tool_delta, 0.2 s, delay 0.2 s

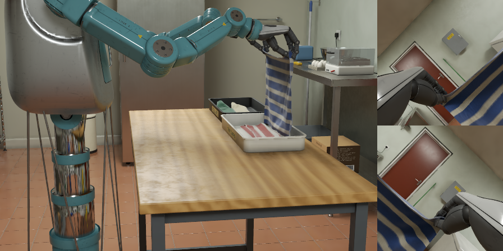R 319 141 1691, 54 84 10, 83 -55 14, 0, tips 15 44 123, 20 53 126, 4 50 124. L 277 140 1972, 54 84 6, -83 55 -9, 0, tips 13 -42 125, 21 -51 126, 5 -51 125. Base. Camera 437, 0 21 98, 100 1 0

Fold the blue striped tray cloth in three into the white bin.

R500482502501500500500t503521490i499481491m500494497 L500518502499501499500t506470486i498521491m500509495 B500500500
